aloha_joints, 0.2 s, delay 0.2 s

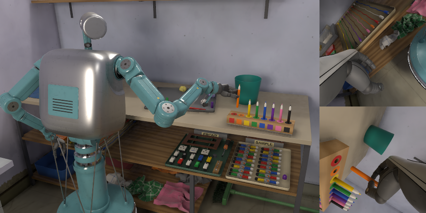R joints -28 45 52 115 4 -47 -23, 360 -734 905, 1 -96 -28, 100 1 0, 0, tips 18 35 106, 19 55 108, 6 45 63. L joints -45 24 -2 104 5 -23 20, 111 323 479, -26 0 -97, -97 0 26, 46, tips 15 -16 124, 21 -77 125, 4 -77 125. Torso joints 184. Base. Camera -1123 -945 1456, 84 38 -38, 40 -92 -4
[-0.777, 0.427, -0.036, 1.819, 0.089, -0.393, 0.344, 0.48, 0.015, -0.016, 0.124, 0.021, -0.077, 0.125, 0.004, -0.077, 0.125, -0.481, 0.790, 0.912, 2.008, 0.063, -0.817, -0.401, 0.00, 0.018, 0.035, 0.106, 0.019, 0.055, 0.108, 0.006, 0.045, 0.063, 0.184, 0.000, 0.000, 0.000]

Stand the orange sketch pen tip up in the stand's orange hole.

[-0.777, 0.427, -0.036, 1.819, 0.088, -0.393, 0.344, 0.48, 0.015, -0.016, 0.124, 0.021, -0.078, 0.125, 0.004, -0.077, 0.125, -0.454, 0.732, 0.888, 1.914, -0.043, -0.679, -0.404, 0.00, 0.020, 0.048, 0.099, 0.022, 0.042, 0.100, 0.006, 0.044, 0.063, 0.184, 0.000, 0.000, 0.000]
